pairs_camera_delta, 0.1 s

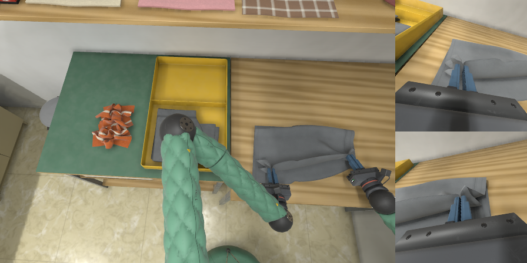R 672 117 999, -13 -72 69, 99 -14 5, 3. L 316 173 979, 6 -73 69, 100 5 -3, 8. Base. Camera 1046, -1 -37 -93

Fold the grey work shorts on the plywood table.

R: position x=+0 y=+4 z=-2 rotation rx=+0.1 ry=+0.0 rz=-0.1 grip=+40 | L: position x=-1 y=+4 z=-1 rotation rx=+0.0 ry=-0.1 rz=+0.0 grip=+40 | base forward=+0 left=+0 turn_left=+0.0
